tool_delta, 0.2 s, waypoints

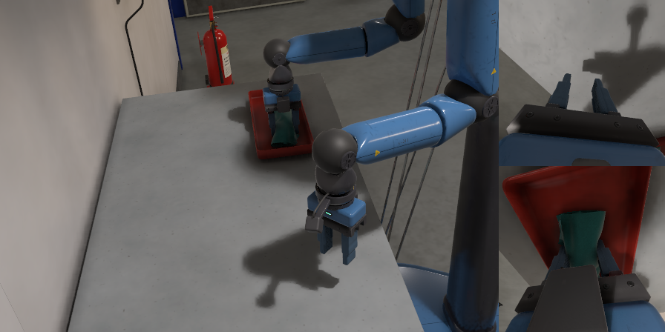R 7 829 1361, 0 100 0, -100 0 -7, 52. L 83 764 804, 0 100 0, -75 0 67, 40. Base. Camera 847, -6 57 82, 99 11 0

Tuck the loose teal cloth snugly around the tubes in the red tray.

R500500500500500500505 L500500500 B500500500
